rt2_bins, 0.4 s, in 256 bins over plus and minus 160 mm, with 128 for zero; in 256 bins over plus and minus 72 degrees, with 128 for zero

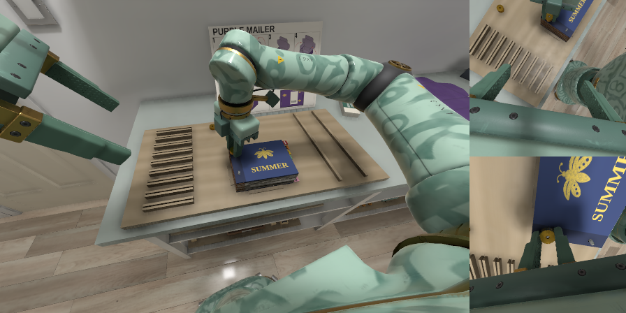R 465 -125 86, 2 2 -100, -97 -22 -2, 22. L 415 69 266, 8 -46 -88, -99 -17 0, 110. Base. Head -21 51. Camera 203 -26 402, 58 -22 -78, -36 -93 0

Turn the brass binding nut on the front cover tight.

0 128 128 127 128 129 82 254 128 128 128 128 128 128 0 128 128 128 128 128
